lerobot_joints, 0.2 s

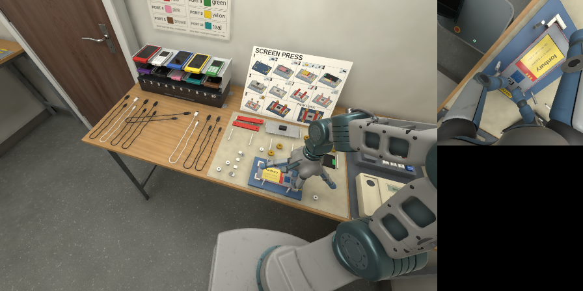R joints 64 -83 1 137 0 42 30, 377 -62 53, 0 0 -100, 98 -19 0, 15, tips 0 -17 158, 124 0 138, 0 17 157, -124 0 138. Torso joints 531. Base. Camera 13 173 691, 59 8 -80, 13 -99 0
{"j1.pos": 63.8, "j2.pos": -83.1, "j3.pos": 0.6, "j4.pos": 137.0, "j5.pos": -0.2, "j6.pos": 42.4, "j7.pos": 30.2, "grip.pos": 9, "thumb_x.pos": 0.0, "thumb_y.pos": -17.0, "thumb_z.pos": 157.6, "index_x.pos": 124.0, "index_y.pos": 0.0, "index_z.pos": 137.8, "middle_x.pos": 0.0, "middle_y.pos": 17.0, "middle_z.pos": 157.2, "ring_x.pos": -124.3, "ring_y.pos": 0.0, "ring_z.pos": 137.9, "t1.pos": 530.8, "forward.pos": 0.0, "left.pos": 0.0, "turn_left.pos": 0.0}

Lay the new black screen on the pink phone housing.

{"j1.pos": 64.1, "j2.pos": -81.3, "j3.pos": 0.3, "j4.pos": 134.8, "j5.pos": -0.2, "j6.pos": 44.9, "j7.pos": 28.0, "grip.pos": 36, "thumb_x.pos": 0.0, "thumb_y.pos": -40.0, "thumb_z.pos": 157.6, "index_x.pos": 123.5, "index_y.pos": 0.0, "index_z.pos": 138.1, "middle_x.pos": 0.0, "middle_y.pos": 43.0, "middle_z.pos": 157.2, "ring_x.pos": -124.0, "ring_y.pos": 0.0, "ring_z.pos": 138.1, "t1.pos": 530.8, "forward.pos": 0.0, "left.pos": 0.0, "turn_left.pos": 0.0}
